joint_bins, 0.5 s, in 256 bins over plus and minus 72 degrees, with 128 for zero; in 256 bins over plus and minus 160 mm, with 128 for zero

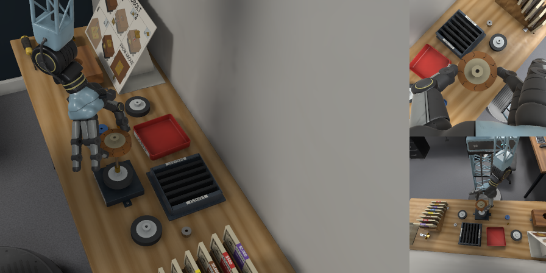R joints -12 44 5 140 62 -37 95, 523 -6 1015, 34 -41 -85, -78 -62 -1, 83, tips 0 -55 176, 30 117 163, 0 51 178, -30 126 156. Torso joints 744. Camera 297 -812 1944, 37 57 -74, 89 -45 9

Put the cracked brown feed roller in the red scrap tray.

121 119 124 115 160 137 92 114 128 128 128 128 128 128 128 128 128 128 128 128 128
